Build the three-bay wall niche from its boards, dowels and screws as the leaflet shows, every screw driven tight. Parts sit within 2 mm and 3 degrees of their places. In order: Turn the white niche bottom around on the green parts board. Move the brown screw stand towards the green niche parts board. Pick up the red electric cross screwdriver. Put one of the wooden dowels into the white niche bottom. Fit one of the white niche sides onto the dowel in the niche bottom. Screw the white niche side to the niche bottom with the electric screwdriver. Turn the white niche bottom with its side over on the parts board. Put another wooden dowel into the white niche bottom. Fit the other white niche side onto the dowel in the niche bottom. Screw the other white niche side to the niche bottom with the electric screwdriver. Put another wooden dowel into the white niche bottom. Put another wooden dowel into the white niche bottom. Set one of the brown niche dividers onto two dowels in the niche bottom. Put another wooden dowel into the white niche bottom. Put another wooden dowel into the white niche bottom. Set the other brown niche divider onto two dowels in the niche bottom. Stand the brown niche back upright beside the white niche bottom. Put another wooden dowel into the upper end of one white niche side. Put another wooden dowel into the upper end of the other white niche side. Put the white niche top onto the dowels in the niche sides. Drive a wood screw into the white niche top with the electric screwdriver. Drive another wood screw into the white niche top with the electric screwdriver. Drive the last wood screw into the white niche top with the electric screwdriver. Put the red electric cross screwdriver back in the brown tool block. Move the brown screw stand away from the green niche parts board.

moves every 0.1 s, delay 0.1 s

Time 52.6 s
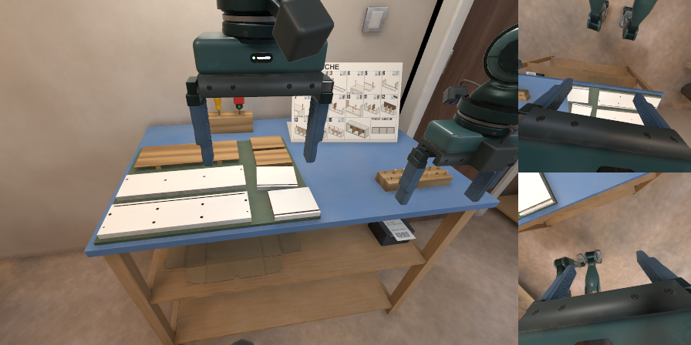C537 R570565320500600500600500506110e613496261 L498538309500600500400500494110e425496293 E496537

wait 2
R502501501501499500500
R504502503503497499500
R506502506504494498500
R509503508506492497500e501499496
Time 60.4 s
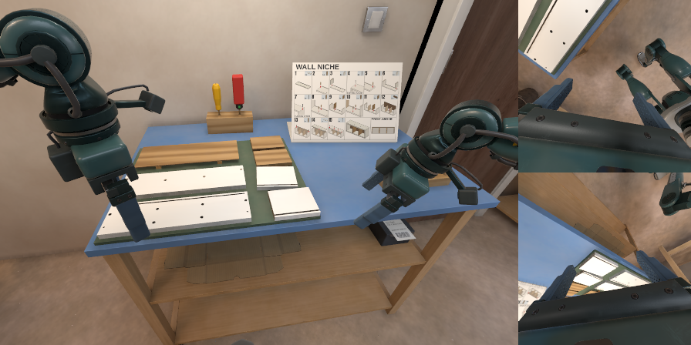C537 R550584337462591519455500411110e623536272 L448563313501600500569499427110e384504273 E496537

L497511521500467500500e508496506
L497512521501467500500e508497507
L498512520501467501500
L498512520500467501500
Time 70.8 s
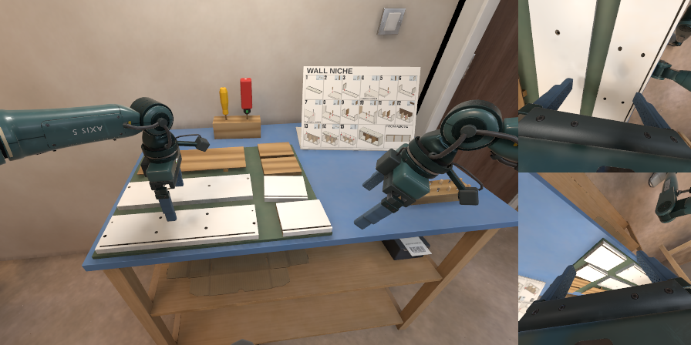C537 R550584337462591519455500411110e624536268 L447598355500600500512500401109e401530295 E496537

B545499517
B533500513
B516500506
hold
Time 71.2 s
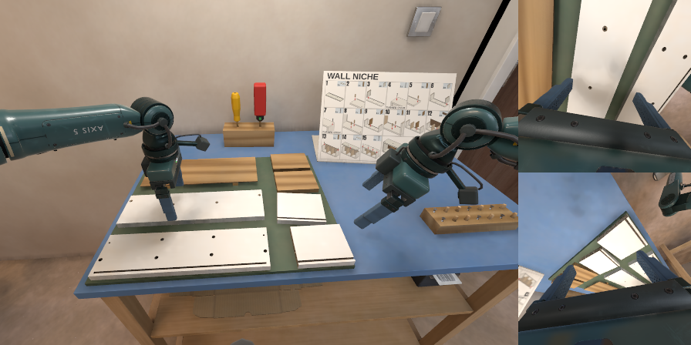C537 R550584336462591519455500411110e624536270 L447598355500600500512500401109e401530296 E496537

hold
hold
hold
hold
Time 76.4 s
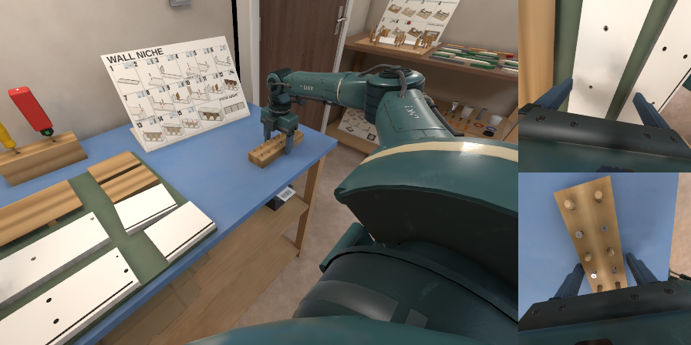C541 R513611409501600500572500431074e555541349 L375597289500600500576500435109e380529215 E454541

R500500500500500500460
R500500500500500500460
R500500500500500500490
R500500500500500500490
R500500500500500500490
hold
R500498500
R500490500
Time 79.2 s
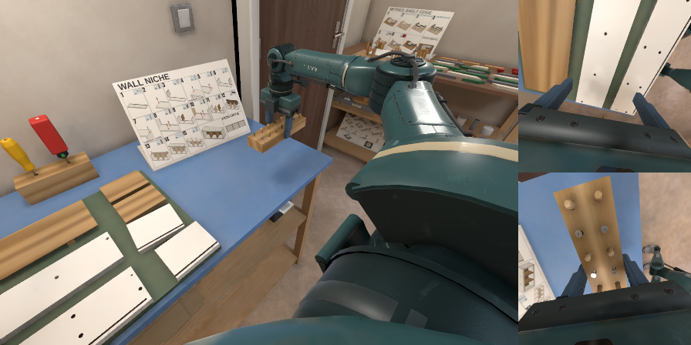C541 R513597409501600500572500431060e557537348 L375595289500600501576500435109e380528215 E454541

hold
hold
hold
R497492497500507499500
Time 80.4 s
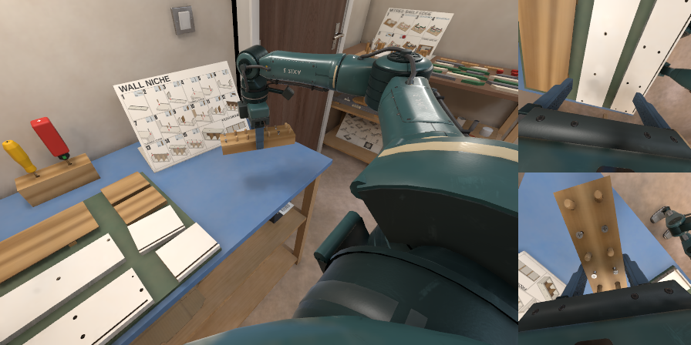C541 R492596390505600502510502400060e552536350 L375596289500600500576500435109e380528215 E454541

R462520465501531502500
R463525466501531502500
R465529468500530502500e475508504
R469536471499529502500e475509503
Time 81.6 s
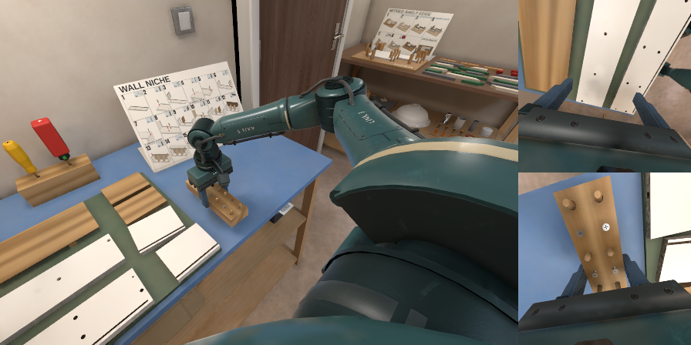C541 R466626366501600500431500428060e535546352 L375596289500600500576500435109e380528215 E454541

R501506500
R501514499
R500516499
R500512499
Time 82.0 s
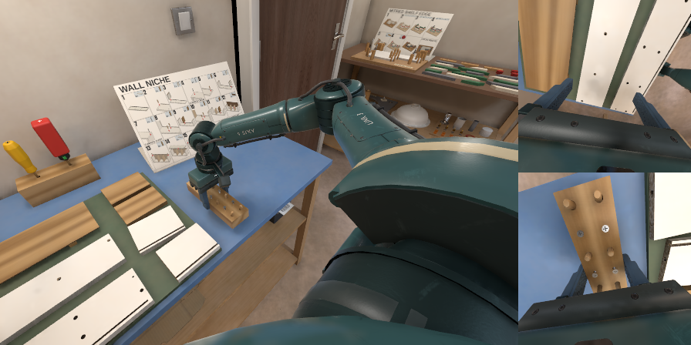C541 R466629366501600500431500428060e535548352 L375596289500600500576500435109e380528215 E454541

R500508500
R500506500
R500503500
hold
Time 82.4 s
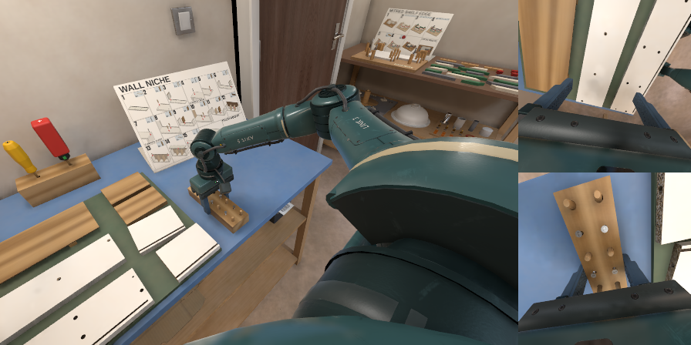C541 R466633366501600500431501428060e533549351 L375596289500600500576500435109e380528215 E454541

hold
R500502500500500500516
hold
hold
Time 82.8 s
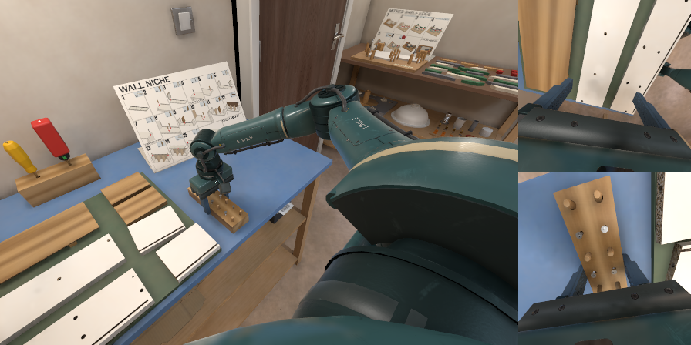C541 R466633366501600500431501428060e533550352 L375596289500600501576500435109e380528215 E454541

hold
hold
hold
R500494500
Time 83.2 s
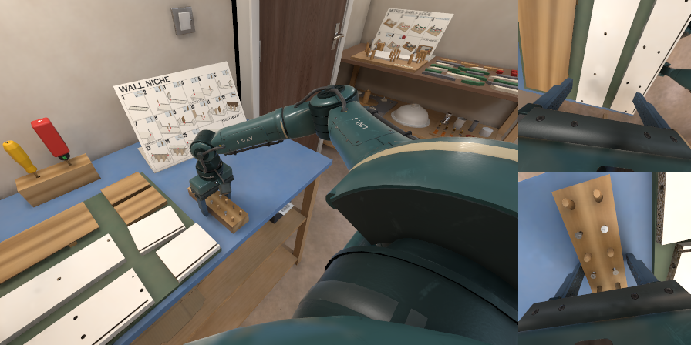C541 R466634366501600500431501428076e533550351 L375596289500600500576500435109e380528215 E454541

R500482500
R500469500
R500460500
R500458500
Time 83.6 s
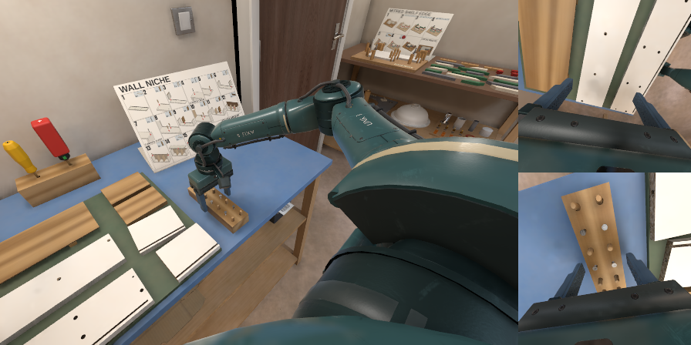C541 R466625366501600500431501428076e536545352 L375596289500600500576500435109e380528215 E454541

R500461499
R500473499
R500487500
hold
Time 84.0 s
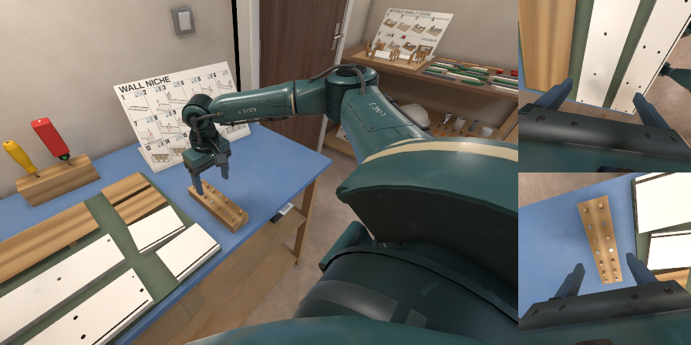C541 R466610366501600500431501428076e538541352 L375596289500600501576500435109e380528215 E454541

hold
hold
B500500502
B500500508
B501499517
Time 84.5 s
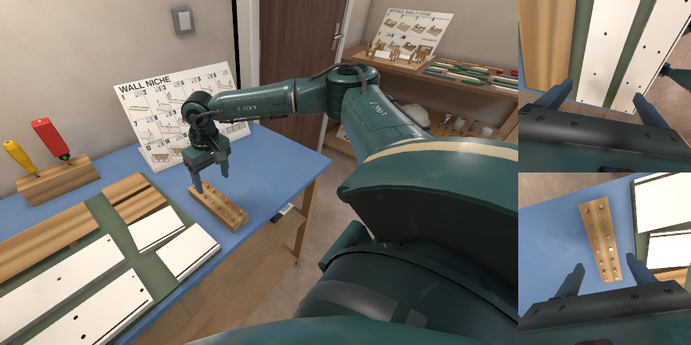C541 R466610366501600500431501428076e538541352 L375596289500600500576500435109e380528215 E454541

R500500500 B503498527
B504498536
B505498545
B506497553
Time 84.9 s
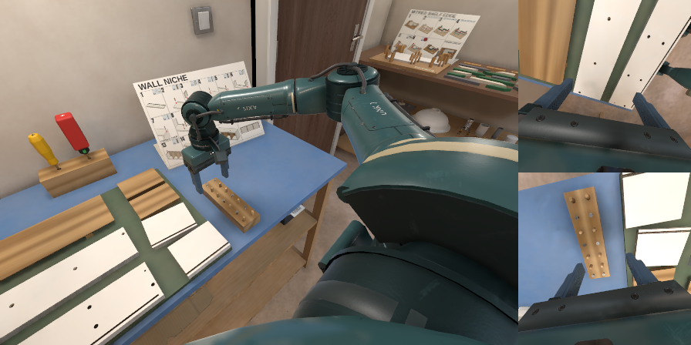C541 R466610366501600500431501428076e538541352 L375596289500600500576500435109e380528215 E454541

B507496559
B507496565
B507497571
B508497574
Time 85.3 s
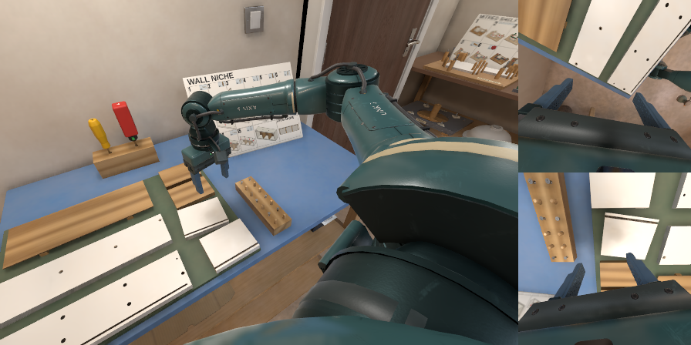C541 R466610366501600500431501428076e534541353 L375596289500600500576500435109e380528211 E454541

B509496578
B509495581
B509495582
B509496582
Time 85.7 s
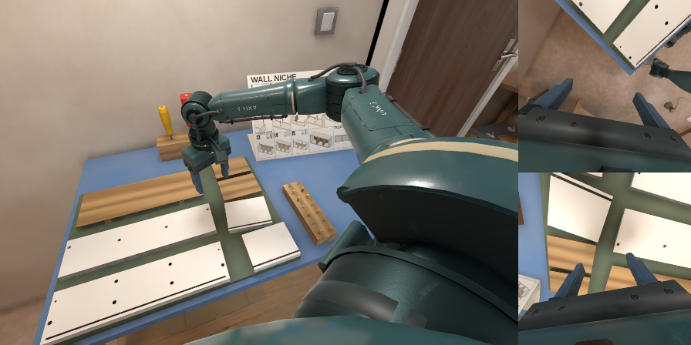C541 R466610366501600500431501428076e538541352 L375596289500600501576500435109e380528214 E454541

B509496580
B509496578
B508496575
B507497572
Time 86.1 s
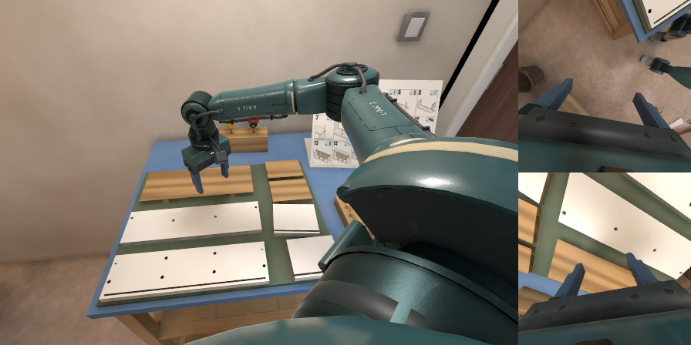C541 R466610366501600500431501428076e534541353 L375596289500600501576500435109e380528212 E454541

B507497566
B507497560
B506497553
B505497545
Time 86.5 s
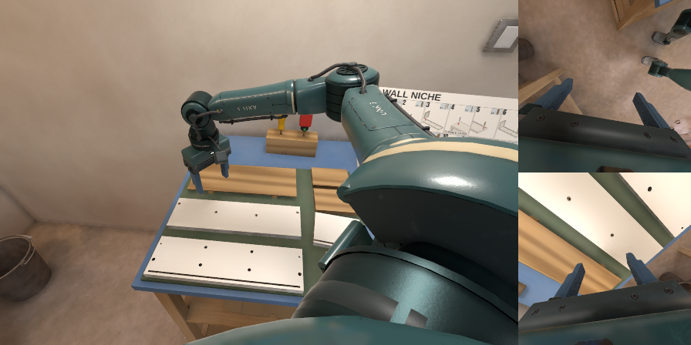C541 R466610366501600500431501428076e538541352 L375596289500600501576500435109e380528215 E454541

B504498537
B503498528
B502499519
B501499510
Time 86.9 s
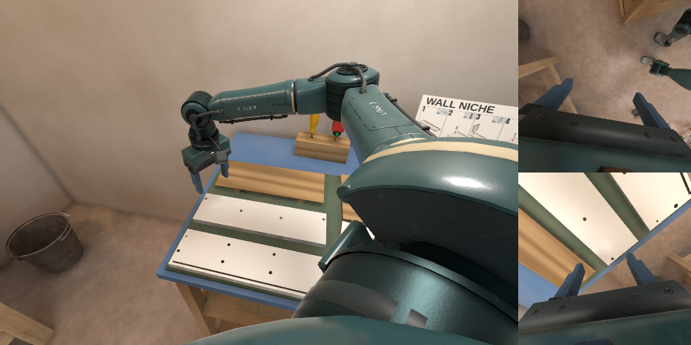C541 R466610366501600500431501428076e538541352 L375596289500600501576500435109e380528214 E454541

hold
hold
hold
hold
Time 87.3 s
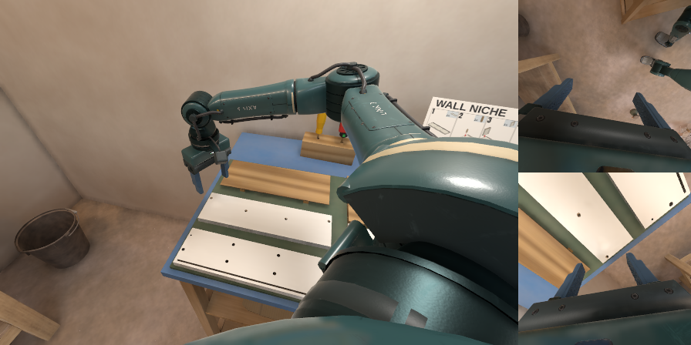C541 R466610366501600500431501428076e538541352 L375596289500600501576500435109e380528215 E454541

R501498500500499500488
R505485503501494499500
R510470507503488499500
R522461514504481498500
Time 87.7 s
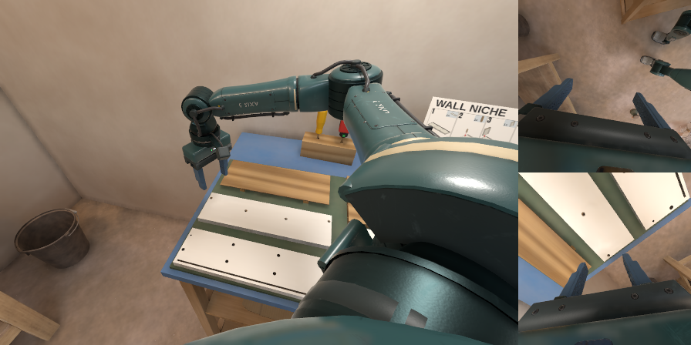C541 R468604367502600502438503422064e541538352 L375596289500600500576500435109e380528215 E454541

R535458521504476497500
R544463525504474496500
R548468528503474496500
R550472530502475496500
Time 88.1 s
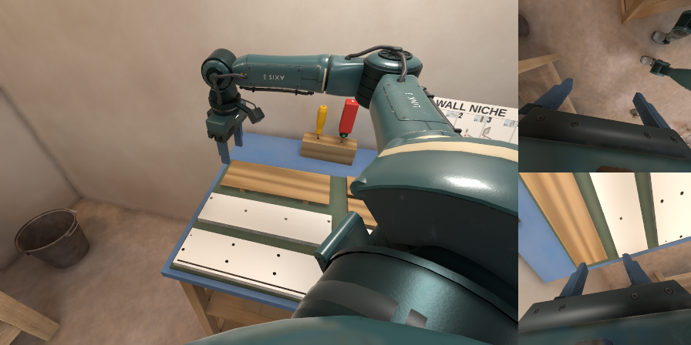C541 R483589376504600508466509406064e551534350 L375596289500600501576500435109e380528215 E454541

R551475531502476495500
R552478531502476495500
R553480531502476495500
R553483531502476495500
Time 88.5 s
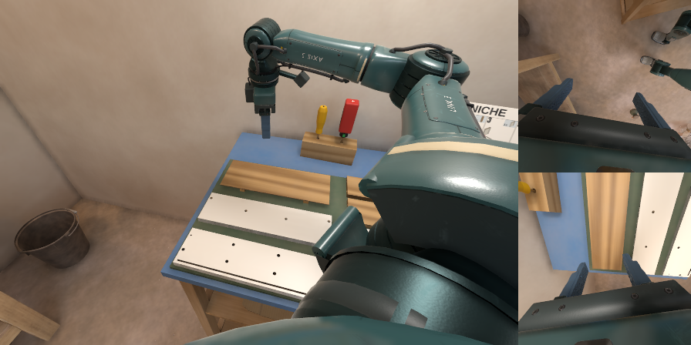C541 R508578391507599514506513401064e568534344 L375596289500600501576500435109e380528215 E454541

R554485531501476495500
R554486531500476495500
R554487531500475495500
R554489531500475495500
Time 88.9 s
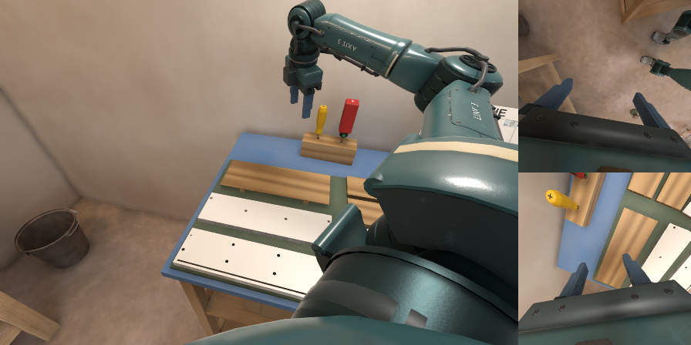C541 R529572403508598516537512408064e574534341 L375596289500600501576500435109e380528215 E454541

R555490532500475494500
R554492532500474494500
R553495532499473495500e495494501
R553499531499471495500e490491506
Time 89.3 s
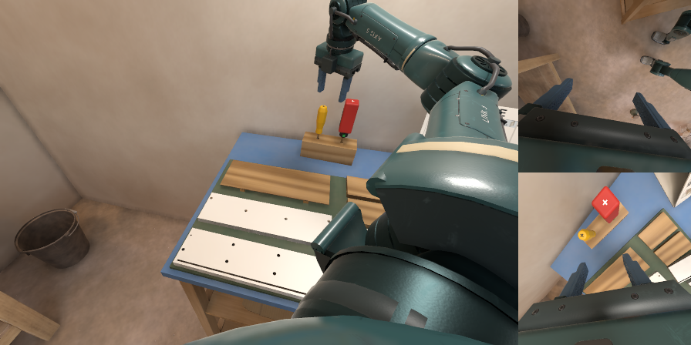C541 R555568418508598518573506432064e575534340 L375596289500600501576500435109e380528215 E454541

R550502530499470495500
R538508523499473495500
R522511515500479496500
R510508507501488497500
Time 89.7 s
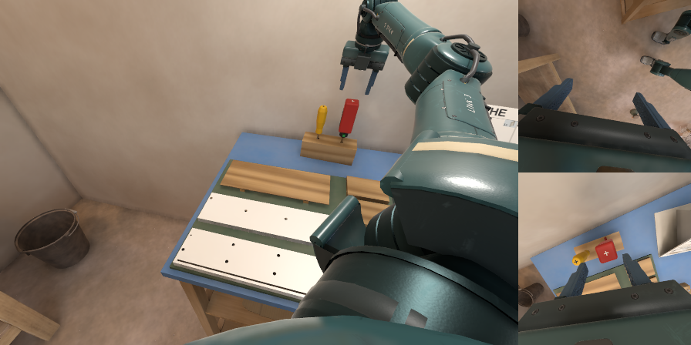C541 R572571427507598518594500465064e568531343 L375596289500600500576500435109e380528215 E454541

hold
hold
hold
R499510503499500500500
